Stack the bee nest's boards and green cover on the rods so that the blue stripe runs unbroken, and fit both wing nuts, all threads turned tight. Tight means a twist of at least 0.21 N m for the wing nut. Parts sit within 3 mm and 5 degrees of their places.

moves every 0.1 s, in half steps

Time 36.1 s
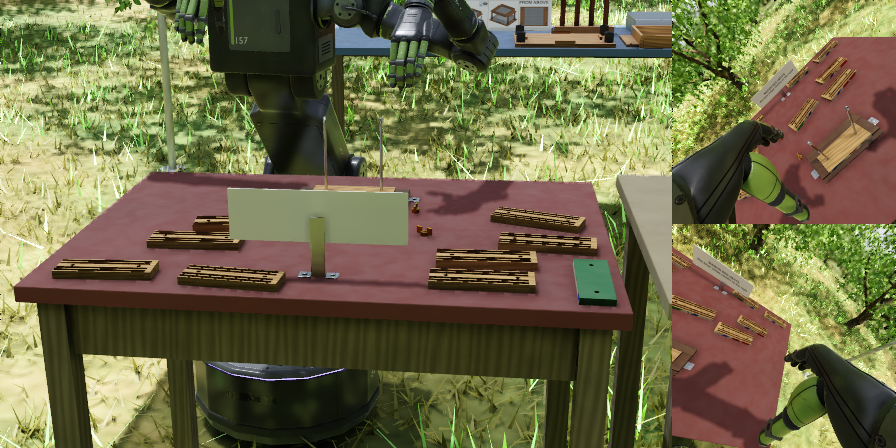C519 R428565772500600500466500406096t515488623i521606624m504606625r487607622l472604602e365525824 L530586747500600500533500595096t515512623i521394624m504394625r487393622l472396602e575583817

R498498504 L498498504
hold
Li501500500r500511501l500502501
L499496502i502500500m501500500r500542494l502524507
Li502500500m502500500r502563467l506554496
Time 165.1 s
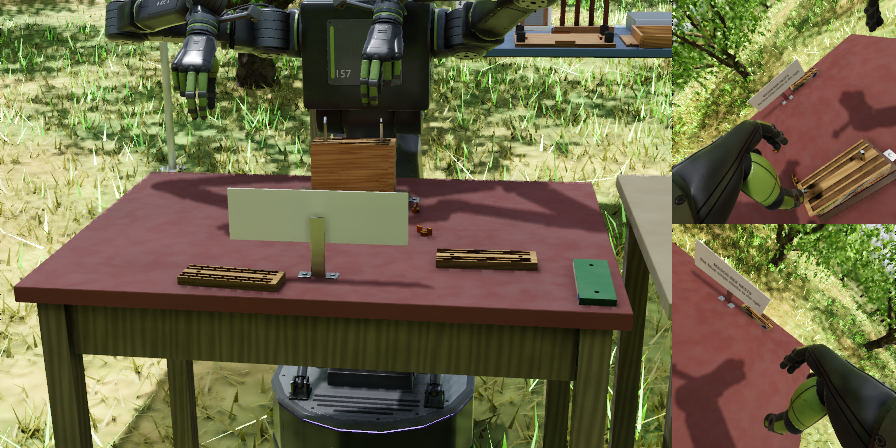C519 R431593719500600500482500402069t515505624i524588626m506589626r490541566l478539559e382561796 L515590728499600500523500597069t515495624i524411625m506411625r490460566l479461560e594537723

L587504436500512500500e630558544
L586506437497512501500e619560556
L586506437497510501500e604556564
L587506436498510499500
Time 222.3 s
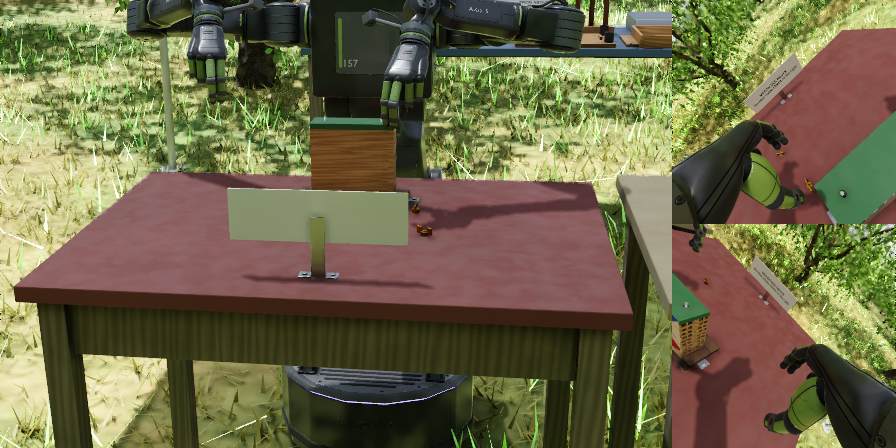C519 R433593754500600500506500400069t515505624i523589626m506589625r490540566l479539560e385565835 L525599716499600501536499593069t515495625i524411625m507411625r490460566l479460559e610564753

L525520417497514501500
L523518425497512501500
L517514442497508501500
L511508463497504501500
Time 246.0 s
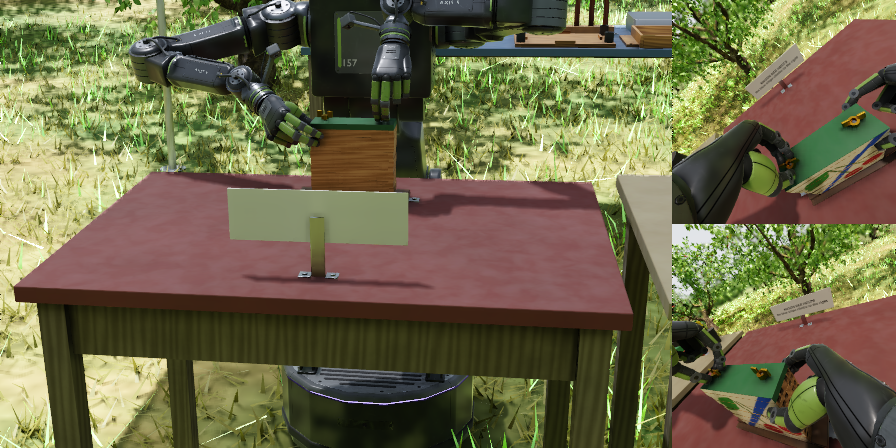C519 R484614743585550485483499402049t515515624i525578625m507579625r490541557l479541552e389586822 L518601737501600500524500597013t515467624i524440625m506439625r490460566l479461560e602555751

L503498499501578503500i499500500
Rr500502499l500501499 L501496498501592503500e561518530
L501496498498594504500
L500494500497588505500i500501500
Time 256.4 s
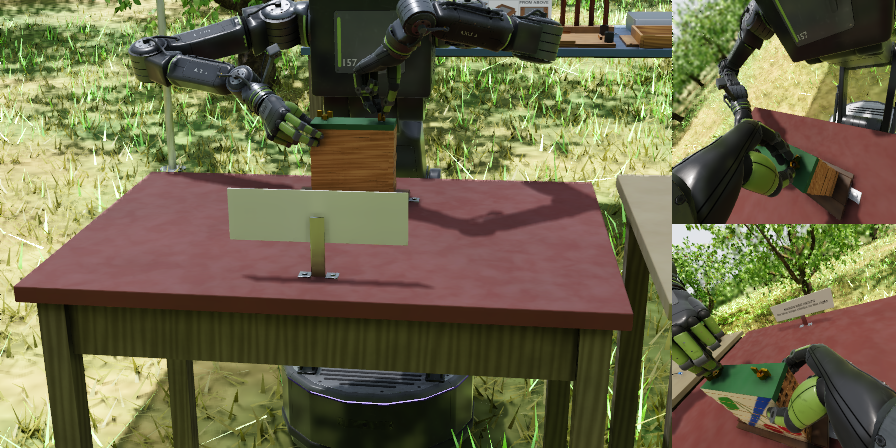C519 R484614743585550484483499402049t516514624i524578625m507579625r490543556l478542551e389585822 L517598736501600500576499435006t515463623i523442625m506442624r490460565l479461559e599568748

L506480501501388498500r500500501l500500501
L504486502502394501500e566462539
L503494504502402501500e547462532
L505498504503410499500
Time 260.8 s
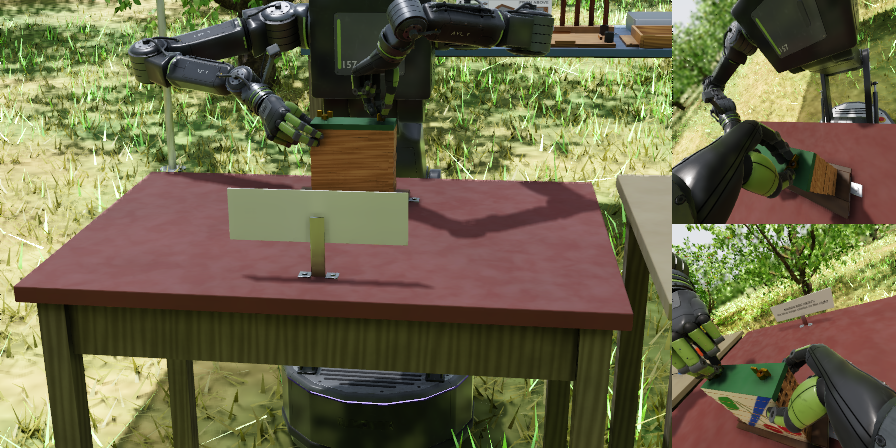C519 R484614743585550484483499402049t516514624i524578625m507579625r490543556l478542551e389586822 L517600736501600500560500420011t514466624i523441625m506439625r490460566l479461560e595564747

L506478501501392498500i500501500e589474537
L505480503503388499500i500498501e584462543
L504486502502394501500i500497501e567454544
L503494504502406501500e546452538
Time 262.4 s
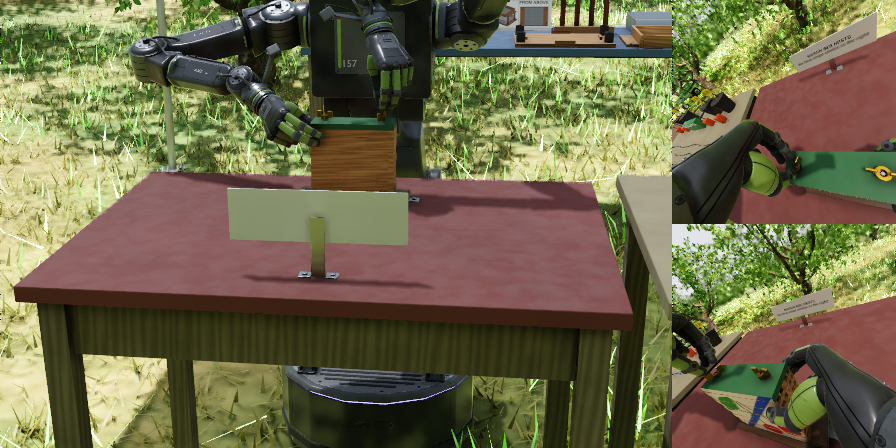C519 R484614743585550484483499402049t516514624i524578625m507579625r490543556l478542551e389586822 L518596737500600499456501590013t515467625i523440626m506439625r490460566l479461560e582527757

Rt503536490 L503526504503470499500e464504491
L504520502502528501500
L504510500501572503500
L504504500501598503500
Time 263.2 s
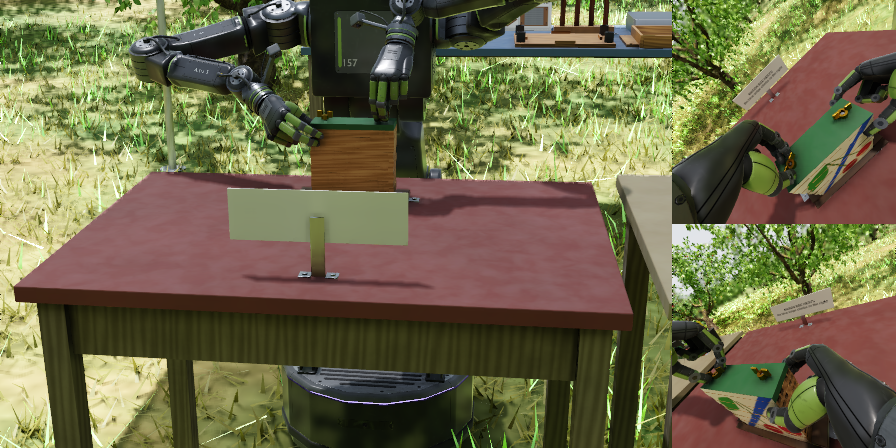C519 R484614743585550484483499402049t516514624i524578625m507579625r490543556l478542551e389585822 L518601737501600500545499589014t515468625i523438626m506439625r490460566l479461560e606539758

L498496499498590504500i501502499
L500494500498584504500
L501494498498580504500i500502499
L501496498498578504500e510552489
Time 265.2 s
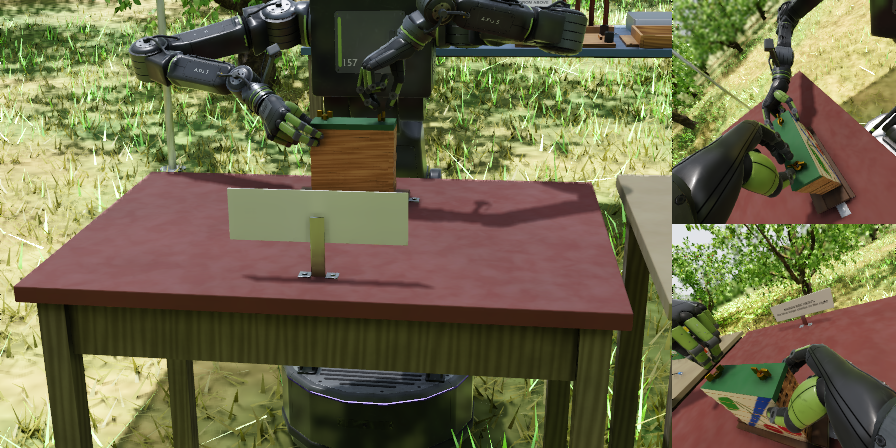C519 R484614743585550484483499402049t516514624i524578625m507579625r490543556l478542551e389586822 L518596736501600500600499493012t515467624i523441625m506439625r490460566l479461560e612563754

L503498504503410499500
L503498504503410499500
L505502504503410499500
L505500504501410498500e478456496
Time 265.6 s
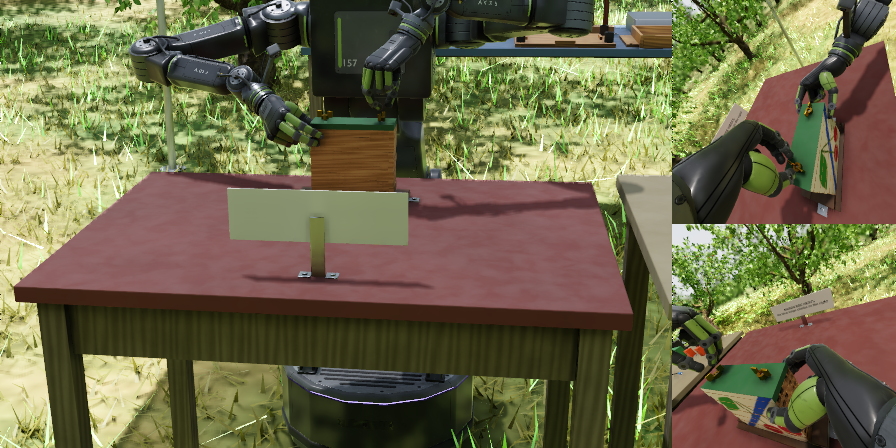C519 R484614743585550484483499402049t516514624i524578625m507579625r490543556l478542551e389586822 L518596736500600500582499558012t515467624i524439625m506439625r490460566l479461560e615556757

L503500504501410498500
L503500504501408498500
L503500504502400496500e417452473
L503500504502390496500
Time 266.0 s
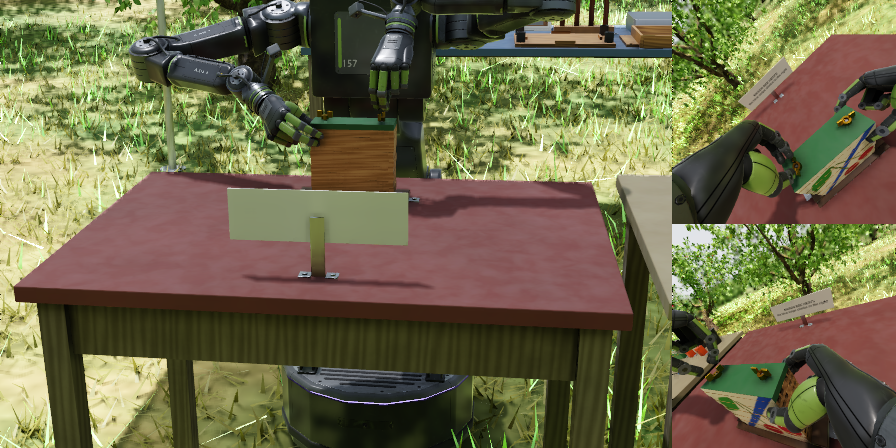C519 R484614743585550484483499402049t516514624i524578625m507579625r490543556l478542551e389586822 L518596737500600500524500597012t515467624i524439625m506439625r490460566l479461560e602546753

L502500505502386496500e389452481
L499504506502392496500e392430503
L500514504501410498500e404426518
L503522504501442498500e438458512
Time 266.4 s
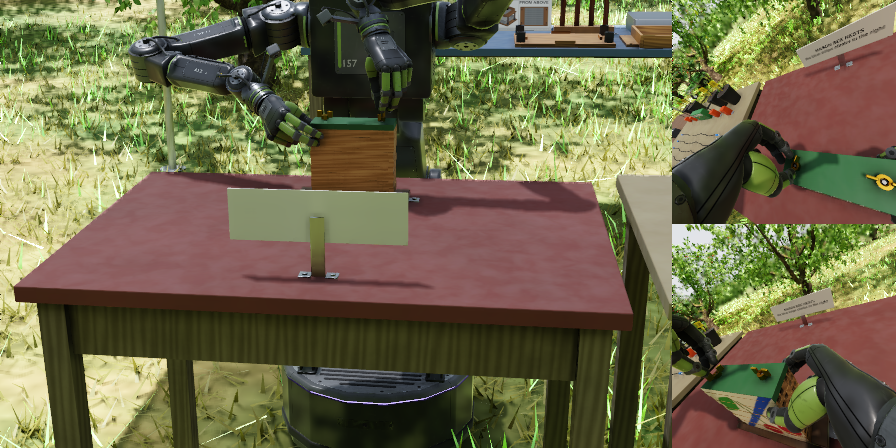C519 R484614743585550484483499402049t516514624i524578625m507579625r490543556l478542551e389586822 L518597738500600500450500586012t515467624i524439625m506439625r490460566l479461560e580532753

L504522502500498500500e489492504
L504514500499550502500e539506501
L507506499501586503500i500500501e580524501
L503500499501606503500
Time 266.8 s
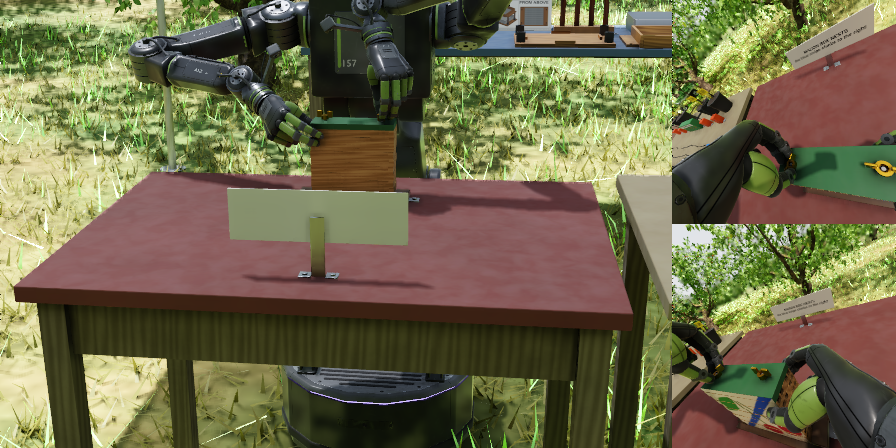C519 R484614743585550484483499402049t516514624i524578625m507579625r490543556l478542551e389586821 L518601737500600500475500597013t516467624i524438625m506439625r490460566l479461560e587533754

L501500498498612504500t499500500
L501498498498610504500i499502500e605544522
L501496498498602504500
L500496500498592504500
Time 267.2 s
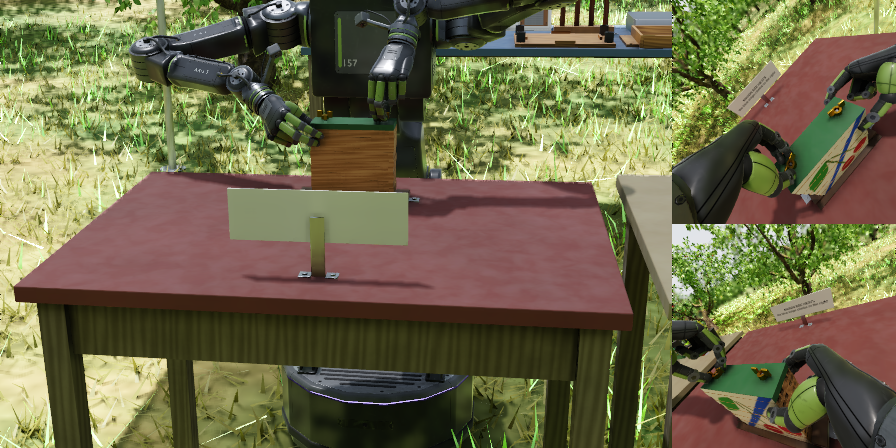C519 R484614743585550484483499402049t516514624i524578625m507579625r490543556l478542551e389585822 L518601736501600500553499585014t515467624i523438626m506439625r490460566l479461560e609543758

L500496500498588504500i500503499e548534517
L499496497498584504500
L499496497498580504500
L501494498498580504500i500503499
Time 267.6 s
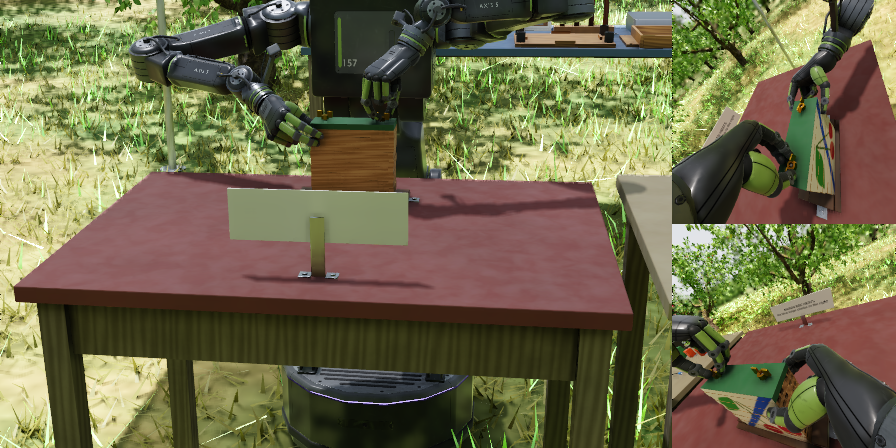C519 R484614743585550484483499402049t516514624i524578625m507579625r490543556l478542551e389586822 L518601736501600500593499537014t515468624i524439626m506439625r490460566l479461560e616551759

L503496499498582504500
L501496498496586503500
L500498500497596501500i500502499
L499498502497606501500
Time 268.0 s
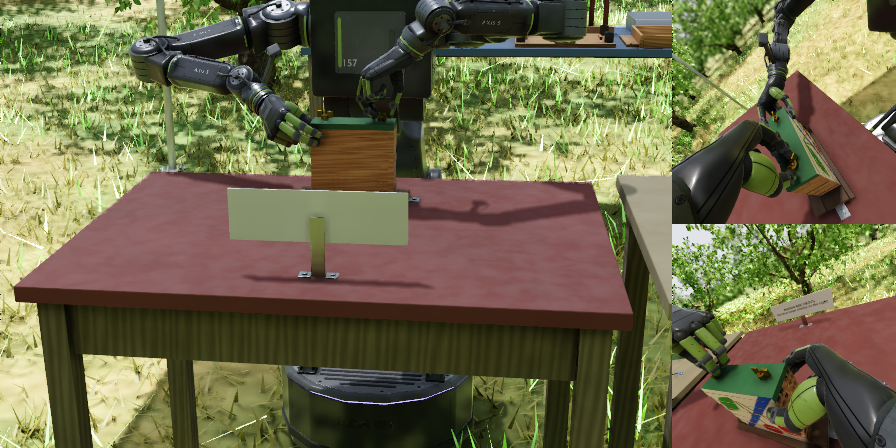C519 R484614743585550484483499402049t516514624i524578625m507579625r490543556l478542551e389586822 L517601736501600500596499472014t516468624i524439626m506439625r490460566l479461560e610560753

L501498503498610504500t498498500e419520461
L501498503498608504500
L501498503499592502500i499503499
L503500504497568501500
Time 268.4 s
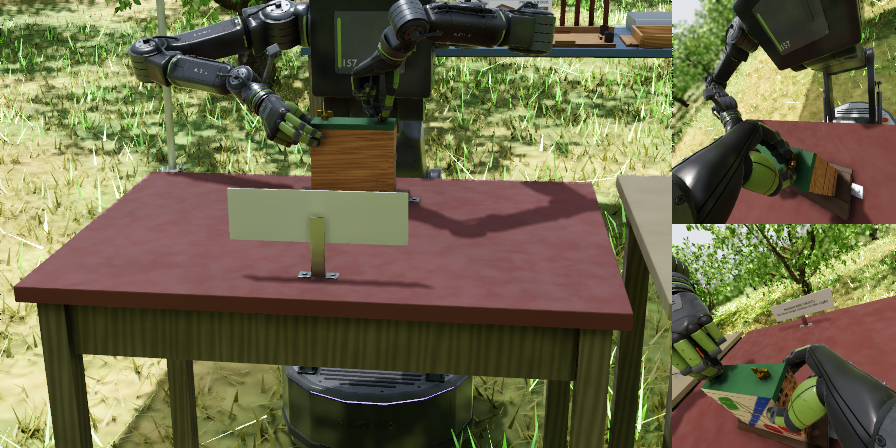C519 R484614743585550484483499402049t516514624i524578625m507579625r490543556l478542551e389586822 L517601736500600501549501413013t515467625i524438625m506439625r490460566l479461560e592564746

L504500502497536501500i499504499
L504500500500512500500i500504499
Le496492500
hold
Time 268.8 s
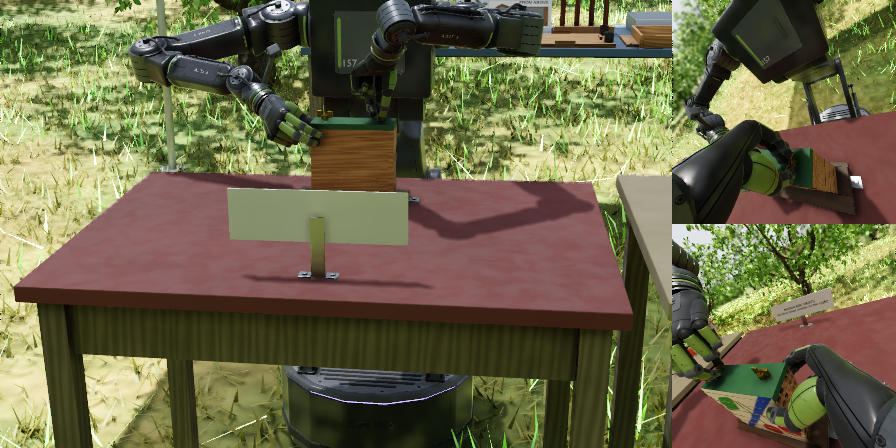C519 R484614743585550484483499402049t516514624i524578625m507579625r490543556l478542551e389586822 L517601736500600500534501406013t514467625i524439625m506439625r490460566l479461560e587564745

hold
L504494500499472497500
L505488498499440497500t501500500
L507482499500414500500e577486524
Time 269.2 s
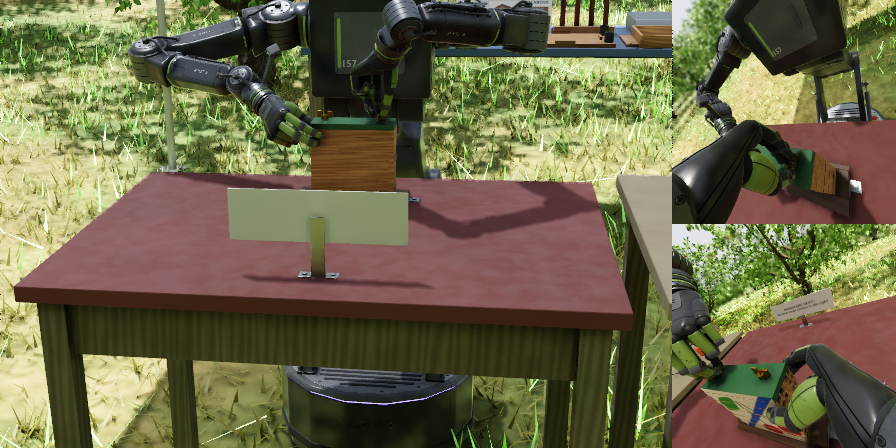C519 R484614743585550484483499402049t516514624i524578625m507579625r490543556l478542551e389586822 L517600736501600500553499415012t514466625i524440625m506439625r490460566l479461560e593563746

L506478501500398500500e588478534
L506480501503392499500t500501500i500499500e585474539
L504482502503392499500i500498501e573466542
L504488502502402501500i500497501e555450542
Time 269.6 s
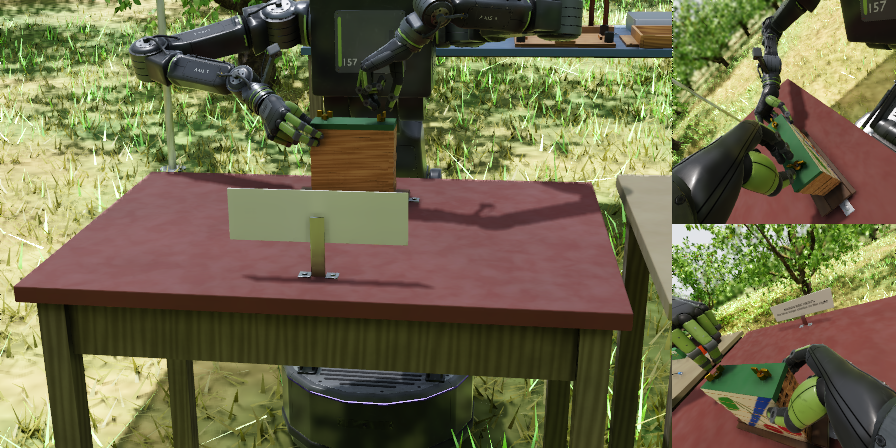C519 R484614743585550484483499402049t515514624i524578625m507579625r490543556l478542551e389585822 L518596735501600500598499479012t515467625i524441625m506439625r490460566l479461560e610557754

L503496504502412501500
L505498504502416501500
L504500506503420499500
L503500504501420498500
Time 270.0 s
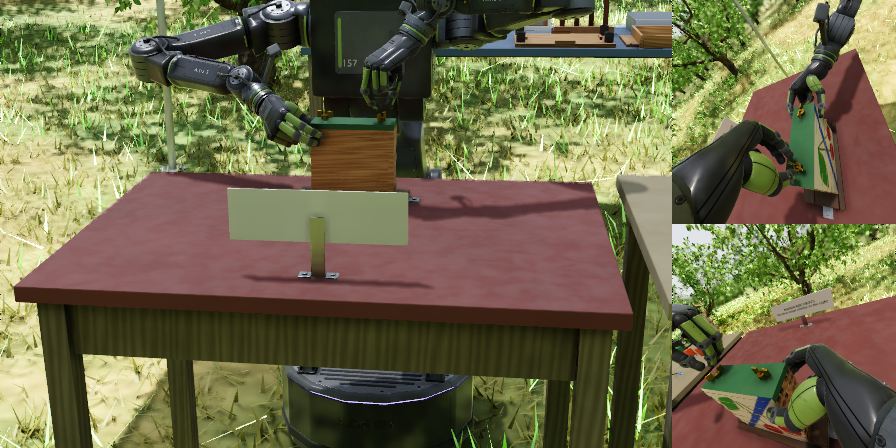C519 R484614743585550484483499402049t516514624i524578625m507579625r490543556l478542551e389586822 L518596736500600500591500541013t515467625i524439625m506439625r490460566l479461560e616546761

L503500504501418498500
L505500504501414498500e463472489
L505500504502408496500e448482475
L503500504504400497500
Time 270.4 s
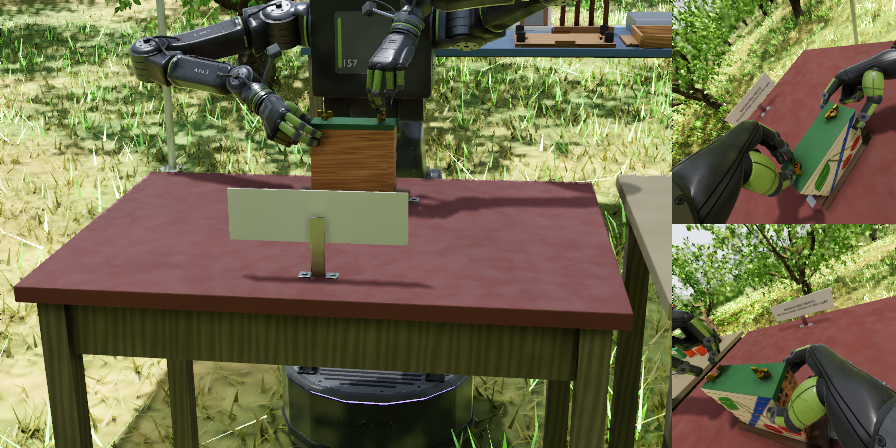C519 R484614743585550484483499402049t516514624i524578625m507579625r490543556l478542551e389586822 L519596737500600500547500588013t515467625i524439625m506439625r490460566l479461560e608540759

L501500503502392496500
L500500504502388496500e386446487
L502502505502388496500
L503510504502404496500e405478494
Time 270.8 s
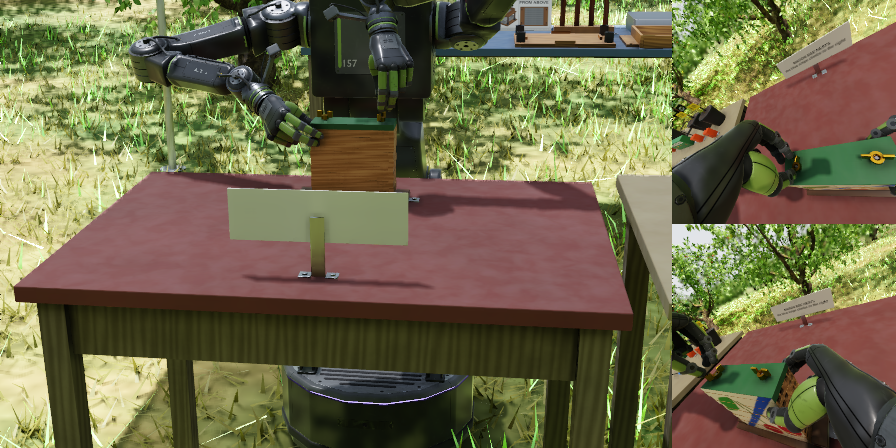C519 R484614743585550484483499402049t516514624i524578625m507579625r490543556l478542551e389586822 L518596737500600500468500595013t515467625i524439625m506439625r490460566l479461560e586530755

L503524504501430498500
L503524504501482498500e478516487
L504518502500536500500e528522489
L505508498499578502500e567520499
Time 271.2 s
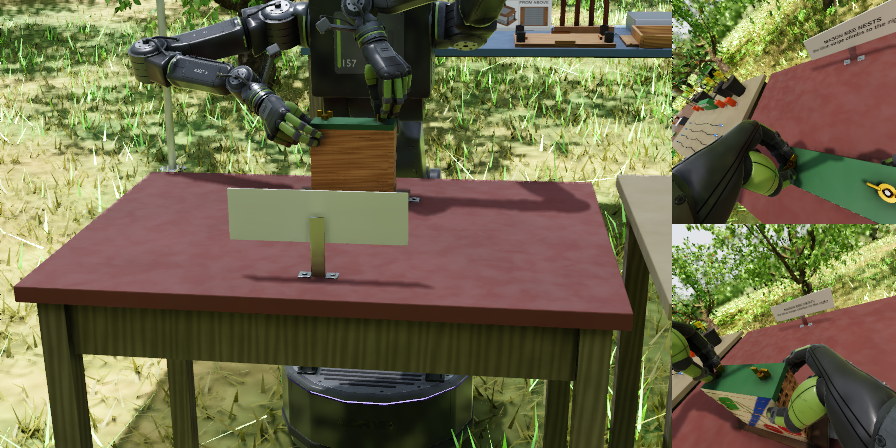C519 R484614743585550484483499402049t516514624i524578625m507579625r490543556l478542551e389586821 L518601737500600500453500588013t515467625i524439625m506439625r490460566l479461560e581532753

L505500498500602504500e598524510
L503496499500610504500
L501496498498612504500e607540523
L499496497498604504500i500502499
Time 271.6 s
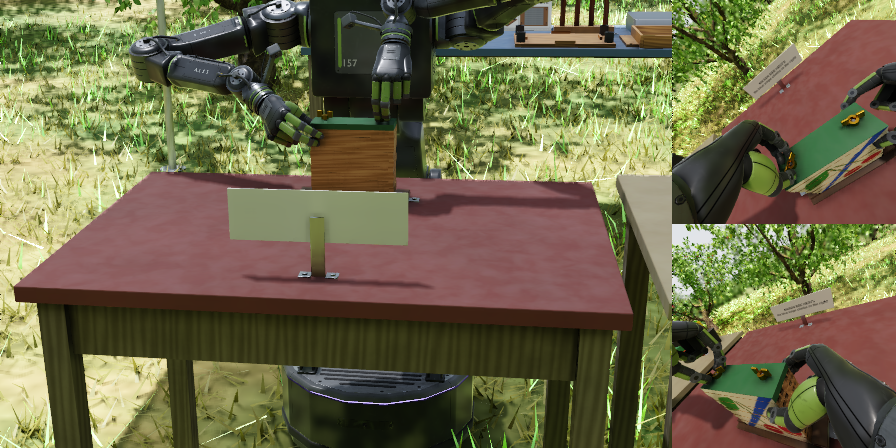C519 R484614743585550484483499402049t516514624i524578625m507579625r490543556l478542551e389586822 L518601737501600501531499595015t515468625i524438626m506439625r490460566l479461560e603539756

L498496499498596504500
L500496500498588504500t499499499i500503499e554536517
L501494498497582505500
L501494498498578504500t500499500
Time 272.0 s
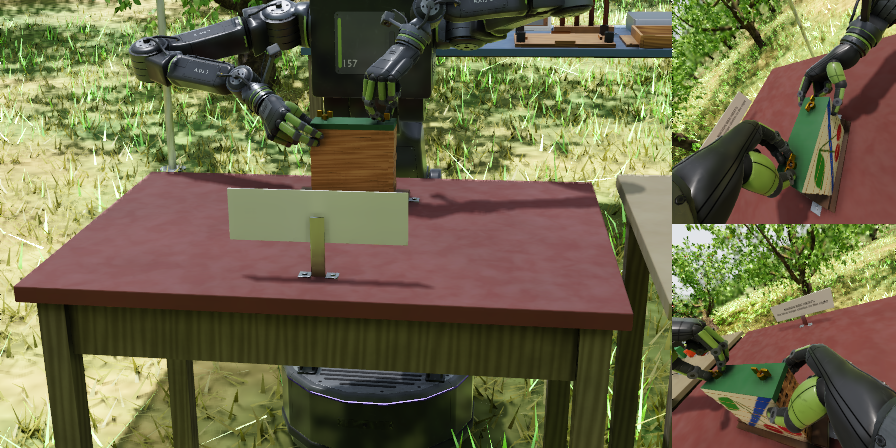C519 R484614743585550484483499402049t516514624i524578625m507579625r490543556l478542551e389586822 L518601736500600500584500555014t515468624i524438625m506439625r490460566l479461560e615547760

L501496498498578504500e505548489
L501496498496584503500e490576475
L503498499497588501500e470592465
L503498499499594502500t499498499i500503499
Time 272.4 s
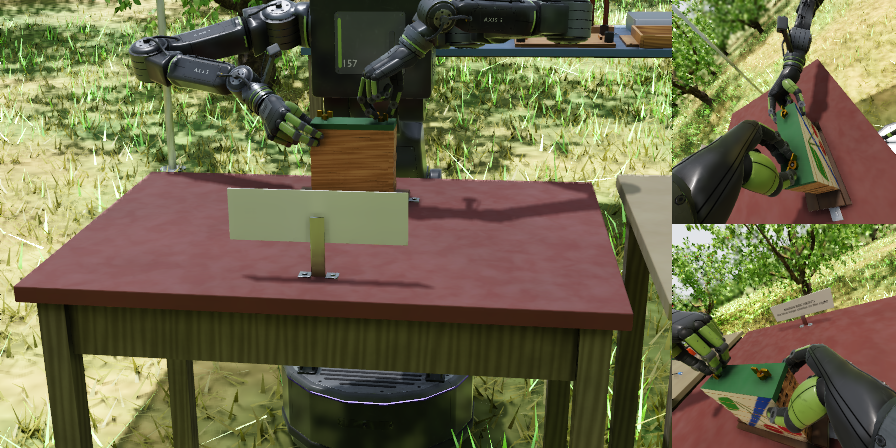C519 R484614743585550484483499402049t516514624i524578625m507579625r490543556l478542551e389586822 L518601736501600500600499496014t516468625i524438625m506439625r490460566l479461560e613562755

L500498500499604502500
L499498502496610503500
L501500503496610503500t498499500i500504500
L503498504499596502500e416498472
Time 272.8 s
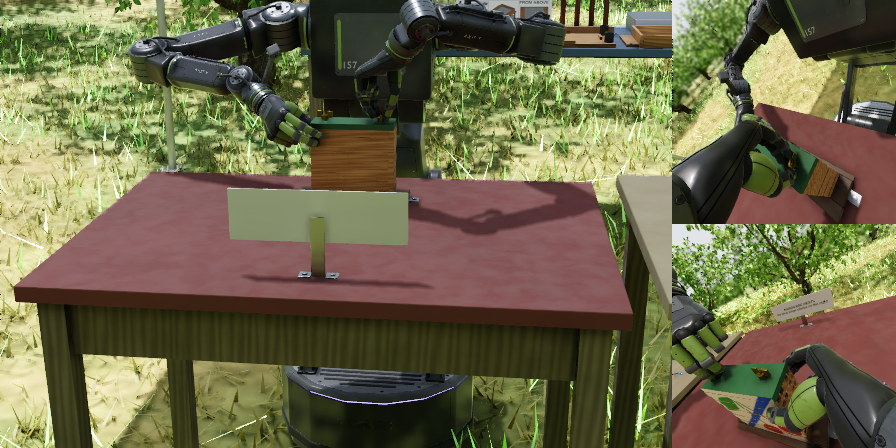C519 R484614743585550484483499402049t516514624i524578625m507579625r490543556l478542551e389586822 L517601736500600500566500425014t515467624i524438626m506439625r490460566l479461560e596569747

L503498504499574502500
L504496500498522499500i499504499
L507492499499466497500
L507484499499426497500t500499500i499504498
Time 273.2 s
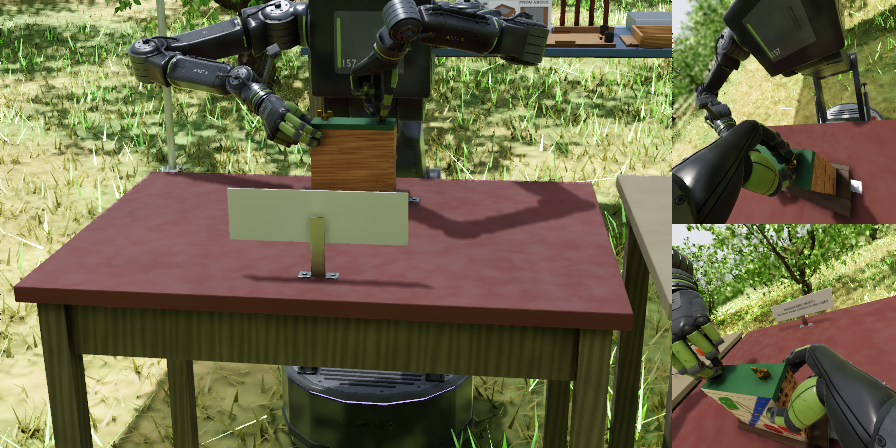C519 R484614743585549484483499402049t516514624i524578625m507579625r490543556l478542551e389586822 L517600736501600500551500414012t514467624i524439626m506439625r490460566l479461560e591568746

L507480499501400498500t501500500
L506480501500388500500t501501500
L506482501500386500500i500497501
L504488502502396501500
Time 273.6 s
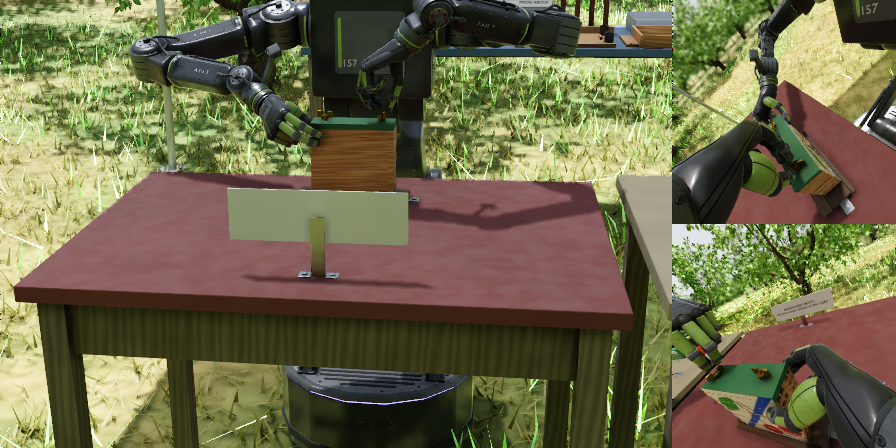C519 R484614743585550484483499402049t516514624i524578625m507579625r490543556l478542551e389586822 L518597736501600499597499476011t515467624i523442624m506439625r490460566l479461560e609565753

L503496504502404501500
L503500504503408499500
L505498504503412499500
L505498504501412498500e494456504
